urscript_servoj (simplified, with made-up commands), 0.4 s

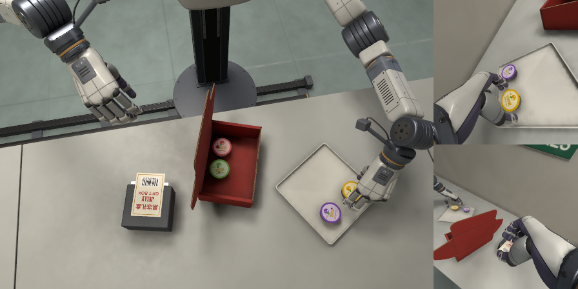R joints 90 73 -62 113 94 -67 39, 521 -257 305, 6 39 -92, 98 17 14, 32, tips 15 23 124, 21 71 125, 4 70 125, -13 71 121, -27 73 109. L joints 64 26 -37 49 66 -70 -35, 742 262 42, 0 -1 -100, -76 64 0, 68, tips 15 -5 125, 24 -88 126, 6 -88 125, -10 -40 66, -21 -40 59. Torso joints 659. Base. Camera 873 -140 883, -36 6 -93, 18 98 -1
right: servoj([1.5765, 1.2720, -1.0804, 1.9706, 1.6416, -1.1679, 0.6759])
right: rq_move(169)
right: set_thumb([0.015, 0.023, 0.124])
right: set_index([0.021, 0.071, 0.125])
right: set_middle([0.004, 0.070, 0.125])
right: set_ring([-0.013, 0.071, 0.121])
right: set_little([-0.027, 0.073, 0.109])
left: servoj([1.1212, 0.4582, -0.6506, 0.8485, 1.1572, -1.2269, -0.6097])
left: rq_move(75)
left: set_thumb([0.015, -0.005, 0.125])
left: set_index([0.024, -0.088, 0.126])
left: set_middle([0.006, -0.088, 0.125])
left: set_ring([-0.010, -0.040, 0.066])
left: set_little([-0.021, -0.040, 0.059])
set_torso([0.659])
set_base([0.000, 0.000, 0.0000])

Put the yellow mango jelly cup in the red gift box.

right: rq_move(168)
right: set_index([0.022, 0.071, 0.126])
right: set_middle([0.004, 0.071, 0.126])
left: servoj([1.0976, 0.4485, -0.6476, 0.8269, 1.1547, -1.1942, -0.6332])
left: rq_move(74)
left: set_little([-0.022, -0.040, 0.058])
